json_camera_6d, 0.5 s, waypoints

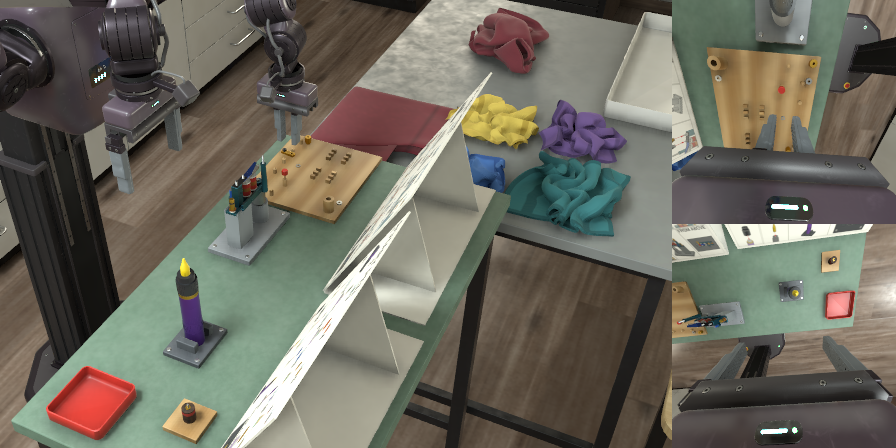R -272 -90 1243, 0 77 64, -44 57 -69, 110. L -95 -176 1695, -1 77 64, -90 -28 33, 21. Base. Camera 1047, 0 -77 -63
{"right": {"position": [-0.272, -0.090, 1.243], "rotation": [0.897, 0.285, -0.339, -0.443, 0.568, -0.694], "gripper": 0.110}, "left": {"position": [-0.095, -0.176, 1.695], "rotation": [-0.438, 0.569, -0.696, -0.899, -0.283, 0.333], "gripper": 0.021}, "base": [0.000, 0.000, 0.000]}

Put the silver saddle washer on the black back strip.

{"right": {"position": [-0.272, -0.090, 1.243], "rotation": [0.896, 0.284, -0.341, -0.444, 0.567, -0.694], "gripper": 0.110}, "left": {"position": [-0.080, -0.146, 1.769], "rotation": [-0.437, 0.575, -0.692, -0.899, -0.276, 0.339], "gripper": 0.021}, "base": [0.000, 0.000, 0.000]}
